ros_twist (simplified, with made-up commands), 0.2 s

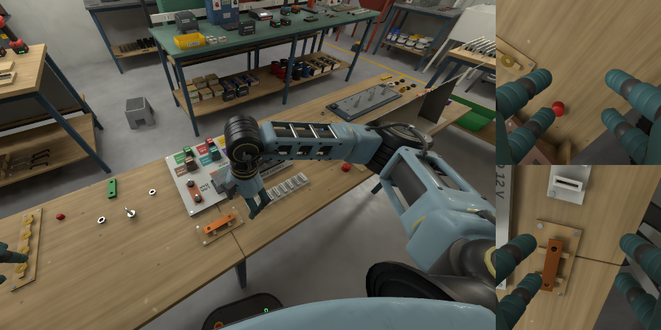R 367 -82 1000, -1 -1 -100, -87 -50 1, 64, tips 19 -40 131, 19 40 131, -19 40 131, -19 -40 131. L 333 401 1068, 0 0 -100, -60 -80 0, 40, tips 19 28 131, 19 -28 131, -19 -28 131, -19 28 131. Base. Head -16 50. Camera 127 -20 1450, 61 -18 -77, -28 -96 0

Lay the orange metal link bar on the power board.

right_twist: {linear: {x: 0.019, y: 0.159, z: -0.109}, angular: {x: -0.01, y: 0.02, z: -0.68}}
right_gripper: {position: 0.064}
right_thumb: {thumb_x: 0.000, thumb_y: 0.000, thumb_z: 0.000}
right_index: {index_x: 0.000, index_y: 0.000, index_z: 0.000}
right_middle: {middle_x: 0.000, middle_y: 0.000, middle_z: 0.000}
right_ring: {ring_x: 0.000, ring_y: 0.000, ring_z: 0.000}
left_twist: {linear: {x: 0.000, y: 0.003, z: -0.001}, angular: {x: 0.00, y: 0.00, z: 0.00}}
left_gripper: {position: 0.040}
left_thumb: {thumb_x: 0.000, thumb_y: 0.000, thumb_z: 0.000}
left_index: {index_x: 0.000, index_y: 0.000, index_z: 0.000}
left_middle: {middle_x: 0.000, middle_y: 0.000, middle_z: 0.000}
left_ring: {ring_x: 0.000, ring_y: 0.000, ring_z: 0.000}
cmd_vel: {linear: {x: 0.000, y: 0.000}, angular: {z: 0.00}}
head: {pan: 0.00, tilt: 0.00}
